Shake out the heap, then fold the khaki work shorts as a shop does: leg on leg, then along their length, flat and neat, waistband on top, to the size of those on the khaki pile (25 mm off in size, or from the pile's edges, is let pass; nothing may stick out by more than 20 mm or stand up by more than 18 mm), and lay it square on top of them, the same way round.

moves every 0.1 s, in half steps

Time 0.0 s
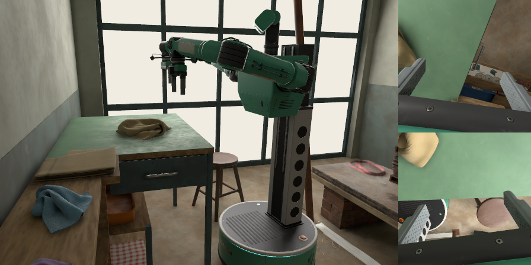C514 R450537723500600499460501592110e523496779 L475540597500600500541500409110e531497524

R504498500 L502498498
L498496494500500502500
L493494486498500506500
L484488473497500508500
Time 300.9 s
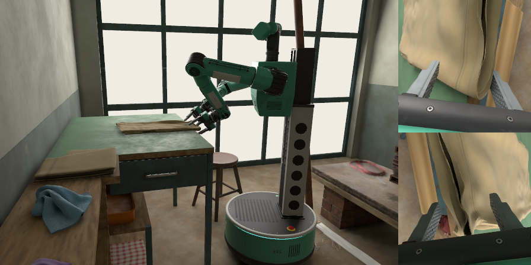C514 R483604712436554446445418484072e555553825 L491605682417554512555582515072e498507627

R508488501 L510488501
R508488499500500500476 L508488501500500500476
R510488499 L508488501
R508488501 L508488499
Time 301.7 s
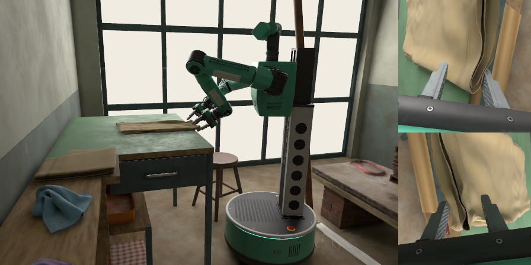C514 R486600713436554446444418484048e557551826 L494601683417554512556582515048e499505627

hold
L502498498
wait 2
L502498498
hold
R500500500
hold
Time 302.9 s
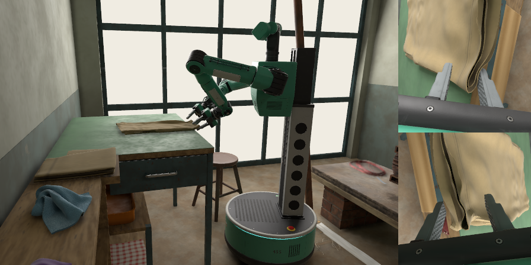C514 R485600713435554446445418484068e557551827 L494601683417554512556582516032e499504627

R500502502 L504492500
R500504502 L506490500
R500506502 L506492498
R498506502500500500514 L504494498500500502494
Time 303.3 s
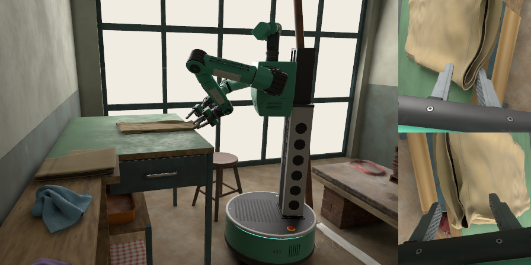C514 R485601714435554446445418484079e558552827 L495599683417554512555582516026e499503627

R496504502 L500496498
R492502501 L496498498
R488502501 L494498496
R486502499 L492498495
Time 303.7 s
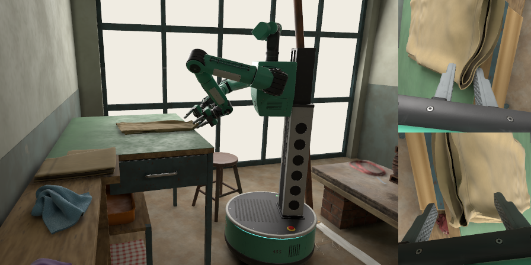C514 R483602715435554446445418484084e558552827 L494599683416553512555582516026e499503627

R488502497 L494500496
R492500499500500500484 L496500496500500500488
hold
R502494500 L502500498
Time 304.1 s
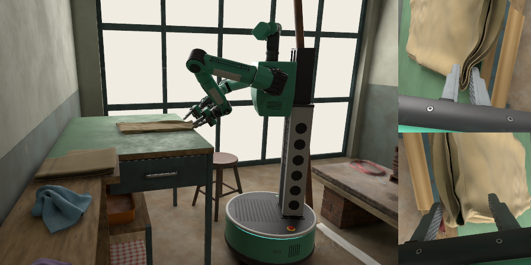C514 R481602715435554446445418484068e557552826 L493599683416554512555582516014e499503626

R504492498 L506504498
R504490498 L506504500500500500493
R506490500 L504502500500500500493
R506490500500502500490 L504500500
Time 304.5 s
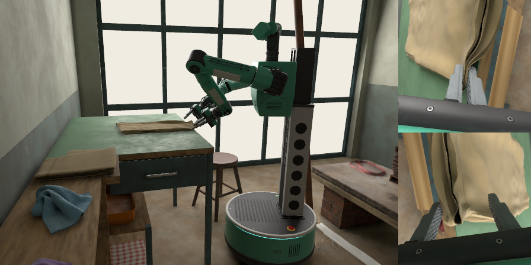C514 R482601715435554446445418484068e557551827 L493600683417554512555582516007e499504626

R508492501 L504500498
R508494499 L504500498
R510494501
R512494501 L502500498
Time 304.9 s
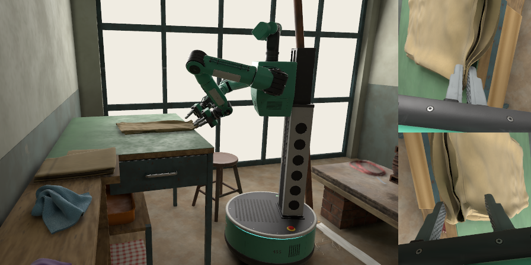C514 R483600716435554446445418485058e558551827 L494600683416554512555582516007e499505627

R512494501 L502500498
R510494501500498500490
R508494499
R506494498500500500500
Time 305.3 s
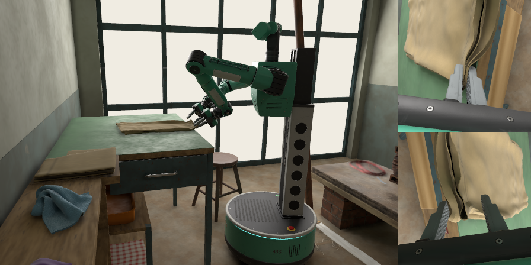C514 R485599716435554446445418484048e559550828 L494601683416554512555582516007e499505627

R506492498
R506492500
R506494500
R506494498
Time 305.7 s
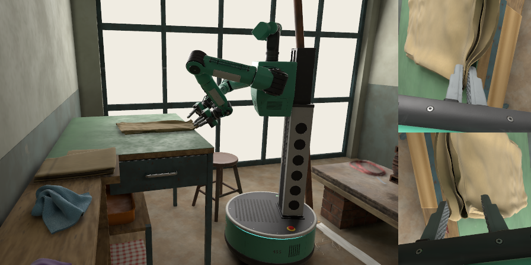C514 R486598716435554446445418485048e560549829 L494601683417554512555582516007e499505627

hold
R504496498
hold
hold
hold
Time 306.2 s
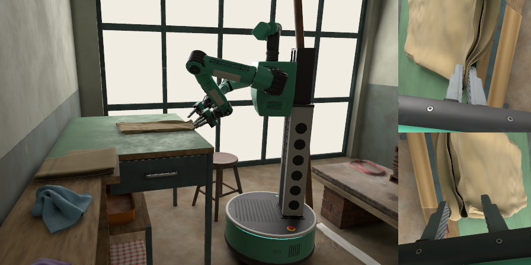C514 R486597716435554446445418485048e560549829 L494601683417554512555582516007e499505627

R500502496500500500528
R500506494
R498512494
R496516494
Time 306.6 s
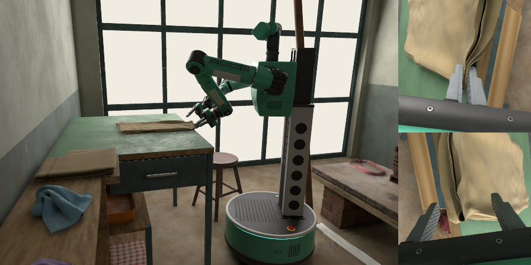C514 R486600716435554446445418485076e560550828 L494601683417554512555582516007e499505627

R496518494
R494514494502500502510
R494508494 L504498500e502496506
R492504493 L508498501
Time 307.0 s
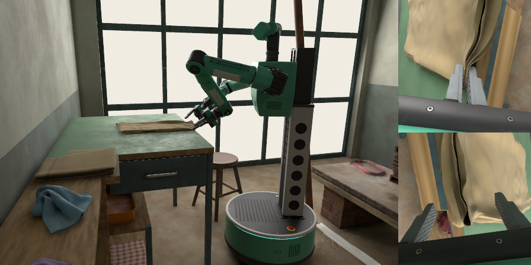C514 R484602715435554446445418484086e559553827 L494601683416554512555582516007e499504627

R490502493 L512496501
R490502493 L514496501
R492500495 L516496501
R494500496 L518494503
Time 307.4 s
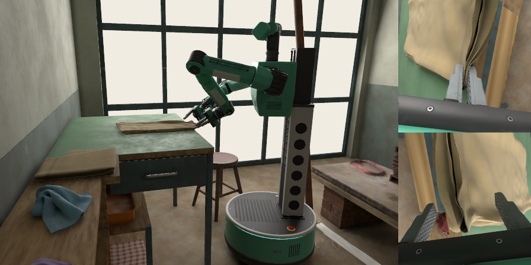C514 R482603714435554446445418484086e557553826 L497600684416554512555582516007e499505629

L518494503
R500498496 L518496501
R500496496 L514496501
R500494496500500500478 L510496501
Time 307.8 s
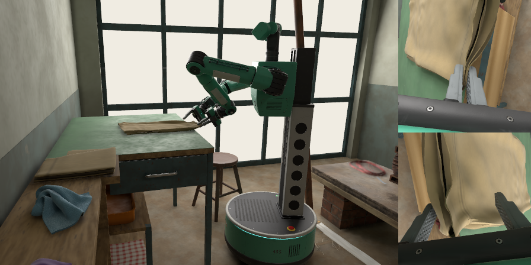C514 R482603713435554446445418484086e556554825 L500599684416554512555582516007e499505631

R502494498
R504494498
R506492498
R506490498
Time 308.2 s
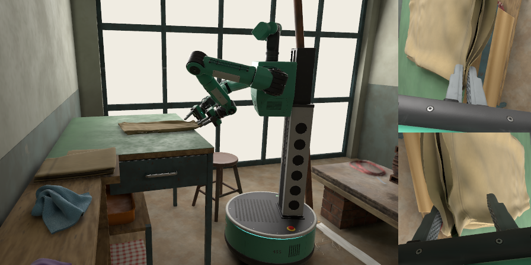C514 R482602713435554446445418484064e556553825 L500599685416554512555582516007e499505631

R506490498
R506490498
R506490498
R508492499500500500476
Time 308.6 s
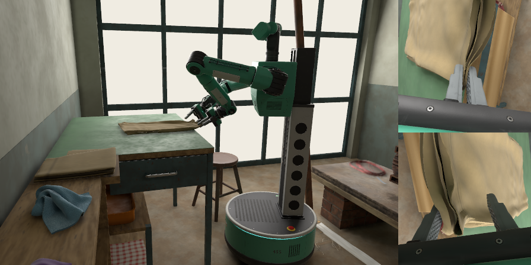C514 R483600713435554446445418484064e557552826 L500599685416554512555582516007e499505631

R508492501
R508490501
R508490501
R508490501
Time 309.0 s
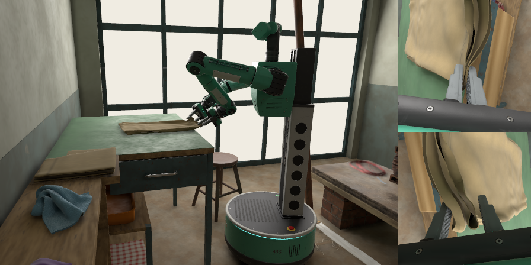C514 R485599714435554446445418484040e558551827 L500599685416554512555582516007e499505631

R506490500
R506490498
R506492498
hold
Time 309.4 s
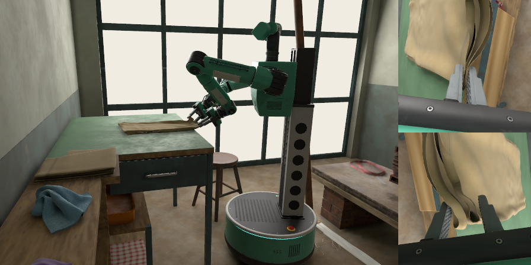C514 R486597714435554446445418484040e558550827 L500599685416554512555582516007e499505631

hold
R502498498
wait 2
R506498498500500500496
R508498501
R510498501e502492504
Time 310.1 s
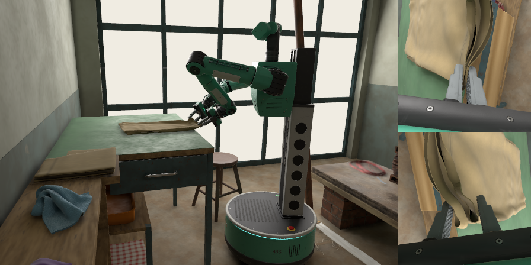C514 R486597714435554446445418485036e559550828 L500599685416554512555582516007e499505631

R512500501500500500490
R510500501500500500490
R508502501500500498496
R508502501
